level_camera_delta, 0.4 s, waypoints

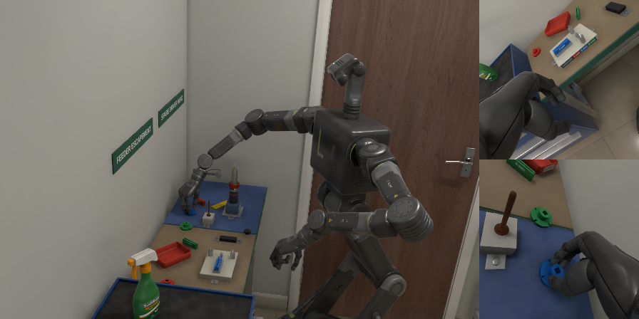R -174 1034 1928, 0 100 0, -63 0 -78, 17, tips 15 29 124, 24 60 126, 6 62 125, -9 40 61, -21 40 55. L 202 948 1385, 0 100 0, 97 0 -22, 31, tips 15 -24 124, 24 -70 126, 7 -70 125, -10 -40 66, -22 -39 59. Base. Camera 1059, 2 38 93, 100 -5 0

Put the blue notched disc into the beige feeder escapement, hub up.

R500483498500500500485t502518495i498490497m500492497r500501496l500501497 L500500500500500500499t500501500i500499500m500501500r500500499l500500500 B500500500
